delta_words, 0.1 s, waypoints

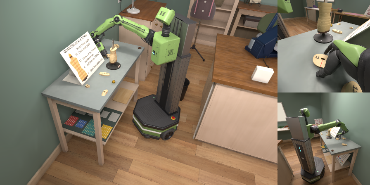R -252 1016 1783, 48 88 7, 16 -1 -99, 52, tips 15 1 124, 15 92 126, 6 43 74, -10 40 66. Base. Camera 1811, 4 64 77, 100 -6 0

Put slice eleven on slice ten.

R right 1 close 7t500509500i500495499m500500500r500500500 B500500500
